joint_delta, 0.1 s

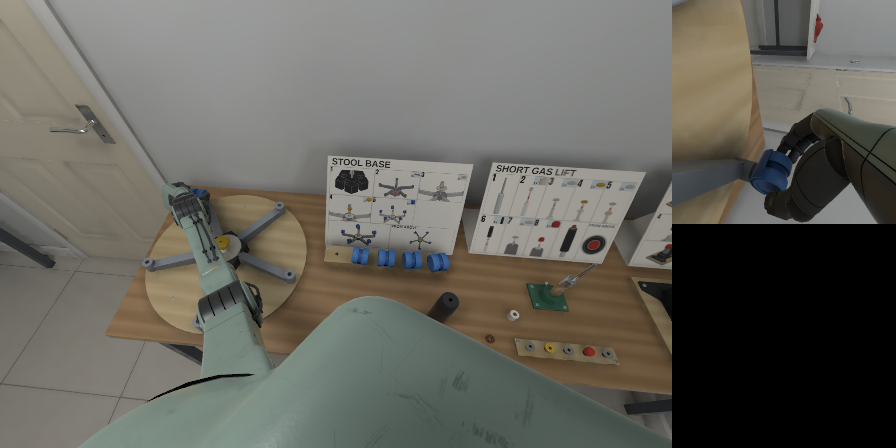R joints 28 38 48 5 -24 -73, 804 -412 864, 30 -76 -58, 93 36 0, 53, tips 18 18 149, 31 90 150, 8 91 150, -13 51 69. Torso joints 654. Base. Head -61 54. Camera 66 -64 1625, 28 -51 -81, -87 -49 0

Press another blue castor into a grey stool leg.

R497458615484426518514t501494500i500509500m501509500r500497508 B500500500
